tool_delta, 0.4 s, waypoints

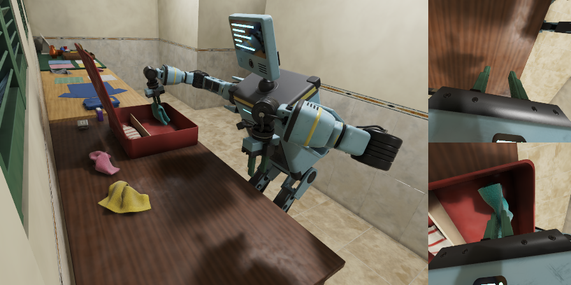R -319 530 1523, 17 98 12, 82 -21 53, 8. L 169 445 697, 2 100 0, 86 -2 52, 41. Base. Camera 654, 3 45 89, 100 -6 0

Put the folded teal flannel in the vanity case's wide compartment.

R500436539494499501498 L500500500 B500500500
